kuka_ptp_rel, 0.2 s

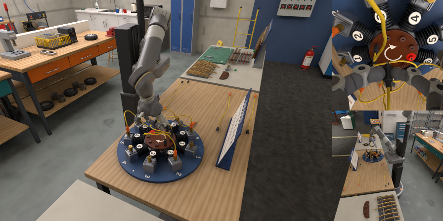R joints 55 50 -27 75 4 89 85, 295 -564 1051, 8 24 -97, -95 31 0, 8, tips 0 -16 158, 30 95 176, 0 15 161, -30 94 176. Torso joints 869. Base. Camera 571 -1275 1644, -25 79 -56, 96 29 0

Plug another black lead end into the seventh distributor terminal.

PTP_REL {A1 2.61, A2 5.22, A3 1.79, A4 -3.54, A5 1.15, A6 2.15, A7 -2.13}
GRIP(0.0)
